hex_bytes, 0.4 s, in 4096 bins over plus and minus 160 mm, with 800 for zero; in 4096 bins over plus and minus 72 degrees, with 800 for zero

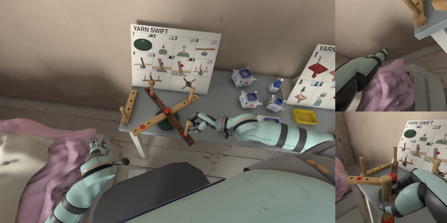R 100 535 230, -67 70 -26, -37 -1 93, 4, tips 13 28 104, 13 52 106, 6 36 58. L -238 619 131, -11 99 -9, 57 -1 -82, 25, tips 47 -87 63, 23 -121 81, 4 -129 85. Base. Camera 671, 3 87 49, 100 -4 0

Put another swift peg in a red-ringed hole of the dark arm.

8167F27DD7A27DB79EFF8800800800800800800800800800800800800800800800B29800800800800800800800800800800800800
